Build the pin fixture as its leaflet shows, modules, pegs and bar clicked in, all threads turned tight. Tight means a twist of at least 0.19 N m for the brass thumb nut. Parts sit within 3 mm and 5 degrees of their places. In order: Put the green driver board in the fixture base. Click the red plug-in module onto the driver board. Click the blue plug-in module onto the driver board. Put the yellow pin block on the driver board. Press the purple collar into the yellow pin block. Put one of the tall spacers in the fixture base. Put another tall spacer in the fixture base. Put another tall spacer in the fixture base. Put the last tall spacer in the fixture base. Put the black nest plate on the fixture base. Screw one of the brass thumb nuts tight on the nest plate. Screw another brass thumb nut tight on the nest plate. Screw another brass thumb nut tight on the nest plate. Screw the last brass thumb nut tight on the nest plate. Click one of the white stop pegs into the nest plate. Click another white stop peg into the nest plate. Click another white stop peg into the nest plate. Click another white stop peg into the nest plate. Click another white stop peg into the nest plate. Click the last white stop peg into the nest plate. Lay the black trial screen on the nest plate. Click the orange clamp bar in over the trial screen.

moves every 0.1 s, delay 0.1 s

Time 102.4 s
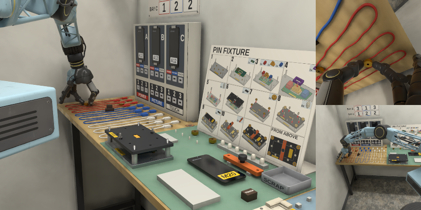C514 R422582609510595529405500530020t500476676i530614665m500520677r470614665e431478480

R508457481i500493505r500492505e517447487
R512466470i500496502r500495503
R514478463t500504499i500497502m500494498r500496502
R516487457t500505499m500493498r500495502
R518493452t500506498i500495502m500491497r500494503
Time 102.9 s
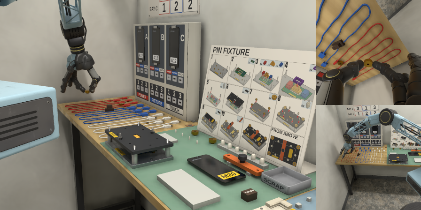C514 R428565595510595530405500530021t500476676i530606671m500520678r470604672e439451472

R520497449m500490497r500494503
R520499449t500507497i500495502m500489496r500495503
R519500448499499500500i500494503r500496502
R520500449
R520500448t500507498r500498501
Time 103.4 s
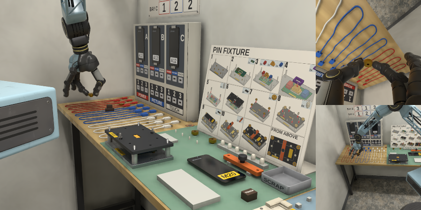C514 R438564567509595531404500529020t500477675i530598675m500520678r470596676e446427459

R520500449
R520500449t500506498i500498501m500491497
R520500449t500507498m500490497
R520500449m500489497
R520500449
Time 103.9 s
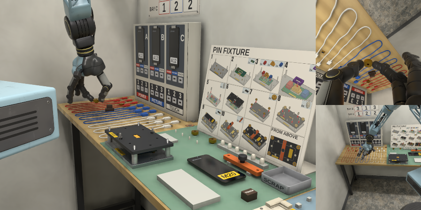C514 R448564540509595531404500529020t500477675i530595676m500520678r470595676e449411445

R519500449t500506498m500491497
R520500449m500492497
R520500449t500503499i500503498m500496498r500503499
R520500448t500504499i500507497m500495498r500506497
R519500449m500494498r500506497
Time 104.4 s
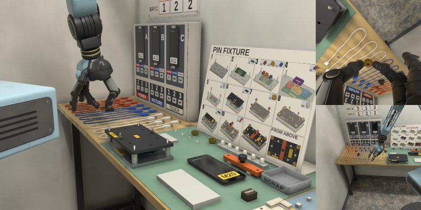C514 R458564515509595531404500529021t500476675i530595676m500520678r470596676e449399433

R519500449t500503499i500506497m500495498r500506497
R520500449499499500500i500505497m500495499r500505497
R518501452r500504497
R512503467t500504499i500503498r500503498
R506504485t500503499
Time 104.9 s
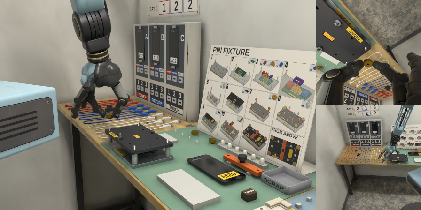C514 R469564485509595530404500528021t500476676i530605671m500521678r470604671e448392422

R502503496t500504499m500494498
Rt500503499m500495498
Ri500501500r500501500
hold
R500501499i500501499
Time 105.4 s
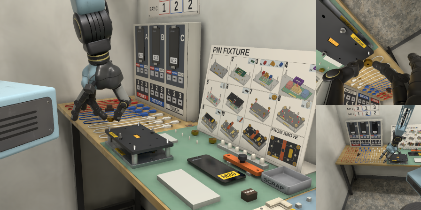C514 R470565483509595530404500528021t500476676i530606670m500520678r470606670e448391422

R498505496499501498500
R496508493499501497500
R496507495t500504499m500494498
R500505497i500500501m500495499
R501504499
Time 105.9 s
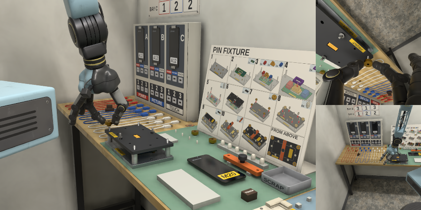C514 R469567481511595529404503529021t500476676i530607670m500520678r470607670e440393426

R499504500
R500504500t500503499i500499500
R501504500i500501499r500500499
R500504501
R500503500t500503499i500501499m500495498
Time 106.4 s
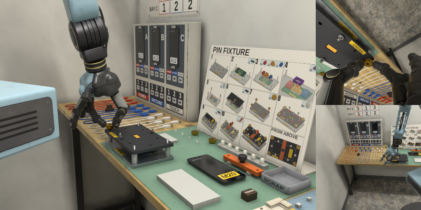C514 R469570481511595529404503529019t500477675i530607670m500520678r470606670e438395429

R500503500t500504499i500499500m500494498e502502502
Rt500505499i500497502m500493498r500498502
Ri500494503m500492498r500495503
Rt500506498i500492504m500491497r500493504
Rt500505499i500495503m500493498r500494503
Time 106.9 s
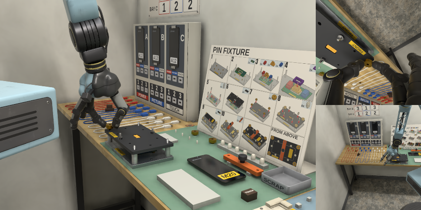C514 R469570481512595529404503529019t500477675i530605671m500519677r470605671e438395429

R500502500t500502499i500502499m500497499r500501500
Rt500499500i500505497m500501500r500505497
hold
Rt500499500m500501500r500503498
R499502499499500502500t500499500m500501500
R498502499498500503500i500501500
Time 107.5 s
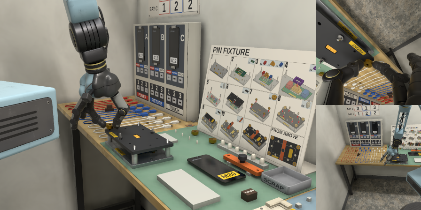C514 R469570481512595529404503529022t500476675i530605671m500521677r470605671e439395429

R499501501498499504500
R499499502498499504500
R499500501498500504500
R499501501498500504500
R498500501498499505500
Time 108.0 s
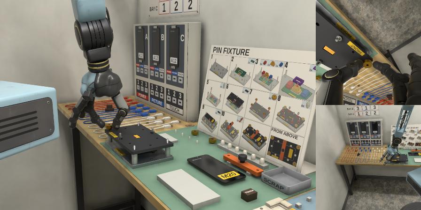C514 R468571481506597525404498529024t500474676i530606671m500522678r470606670e453395426

R499500501498499505500t500502499
R499501501498499505500t500503499
R498501502498499504500t500504499
R498500502498500504500
R495500497494499505500t500505499
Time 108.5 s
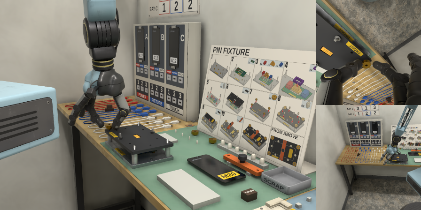C514 R468571481499598521404493528026t500473676i530606671m500522678r470606670e471397420

R490501489488498506500t500506499
R498500485487498505500t500508498
R517500487490498504500t500508498
R525500497494498503500t500503499i500503498m500501500r500503498
R516501512t500498500i500511493r500511493
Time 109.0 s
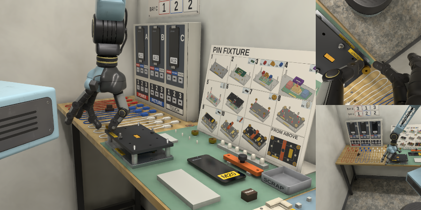C514 R468570476491600505404490527021t500478675i530606671m500522678r470606670e489403413

R506501523t500497501i500514491r500514491
R509501529501499499500t500497501m500497500r500510493
R504502523m500492499r500505496
R483501515m500490498r500501499
R474500502500500499500i500501499r500502499
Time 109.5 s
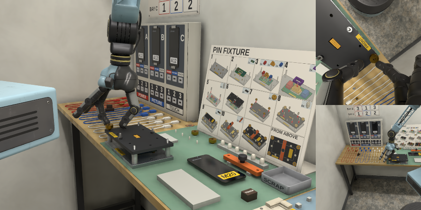C514 R474571485490599503404489525030t500476675i530619662m500529679r470619662e495409416

R485500487500499499500i500503497m500499500r500503498
R495500476500499499500i500504497m500502500r500503497
R491501472499499499500
R496501478t500504499r500502498
R517500485500499499500t500505499r500505496
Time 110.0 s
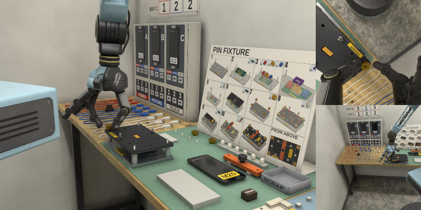C514 R466571479491600502403491523028t500471676i530623659m500523678r470620661e489405417

R526500497500499499500r500505496
R514500513499499499500t500501500i500501499r500504496
R504501524499499498500r500501499
R508500529t500499500m500497500r500502498
R502501523500500498500m500491498
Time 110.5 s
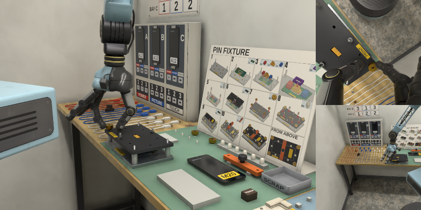C514 R472571480493600501402493521033t500475676i530624658m500531679r470622659e491406416

R482501514500500498500m500489498
R474500502500500498500
R485499487500500498500m500499500
R496500476m500501500
R492500472499500499500t500503499
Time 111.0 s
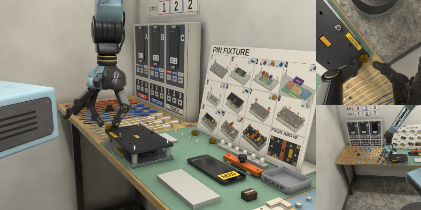C514 R467571486496600501402496521025t500473676i530624657m500521678r470622659e485406421

R498500478t500505499m500502500
R517500486500500498500t500506499
R526500498
R514500513499501499500t500501500
R504501523
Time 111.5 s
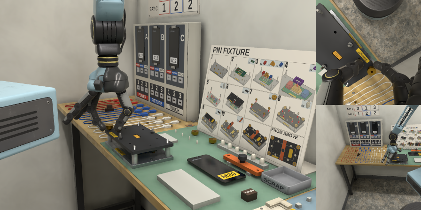C514 R472571476499600501402499521025t500475676i530624657m500523678r470623659e484402417

R508500529500500499500t500499500m500496500
R502501523m500490499
R483500514m500489498
R474499502
R485500487m500499500
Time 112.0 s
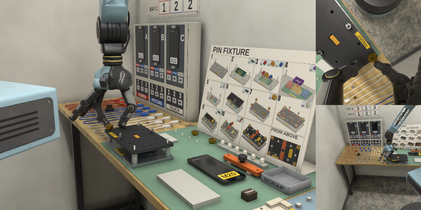C514 R470571487499600500402499521025t500475676i530624657m500523678r470623659e484406423

R496500476m500502500
R492500472
R498500478t500505499
R518500486t500506499
R526500498t500503499
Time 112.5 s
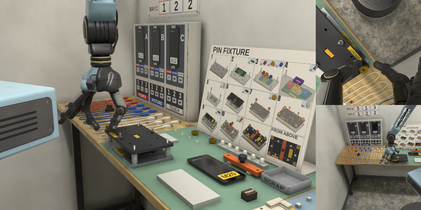C514 R466571477500600500402500521028t500472676i530624657m500523678r470623659e479402420

R514500513t500501500
R501500518
Rt500499500m500497500
Rm500492499
R502500501m500491498
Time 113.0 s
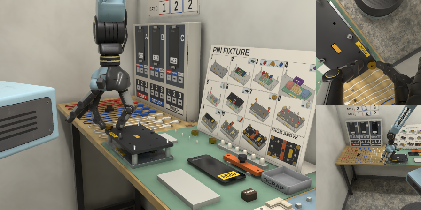C514 R471571481500600500402500520032t500475676i530624657m500530679r470623659e484404420

Rm500489498
R505501506m500487497
R510500514m500486497
R502500518m500485496e504507507
R483500514m500483496e493503511
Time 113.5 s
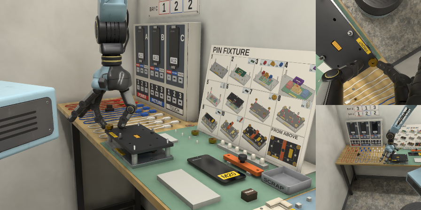C514 R472571482500600500402500521033t500474676i530624657m500531680r470623659e485405421

R475500501m500489497e486497508
R485500486m500503501e489493499
R496500477m500507502e493490492
R492500473t500504499m500508502e492490492
R498500478t500505499m500505501e497492491
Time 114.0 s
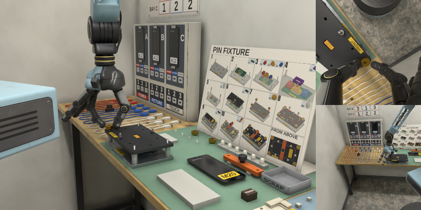C514 R467571484500600500402500521023t500471677i530624657m500517677r470623659e481404422

R518500486t500506499e510497488
R526500498t500503499e516503491
R514500513t500501500e512507501
R504500523t500499500e507509508
R508499530e506510509
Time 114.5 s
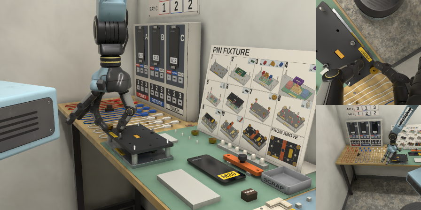C514 R472571477499600499402499521027t500475675i530624657m500526678r470623659e484403418

R502501524m500491498e501509510
R483500514m500489497e490503512
R474499501e484496508
R485499487m500499500e488492499
R495500477m500501501e493490492
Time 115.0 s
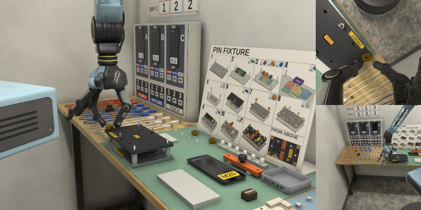C514 R467571487500600500402500521024t500474676i530624657m500522677r470623659e483406424

R492500473t500504500m500502501e493490492
R498500478t500505499e498492491
R518500486t500506499e510497488
R526500498t500503499e516503491
R514500513t500501500e512508501
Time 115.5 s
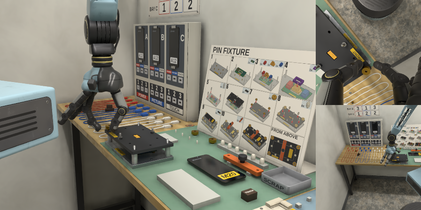C514 R468571476500600500402500521026t500474676i530624657m500523678r470623659e481402419

R504500523
R508500529t500499500
R502501524m500491498
R483500515m500489497
R474499502
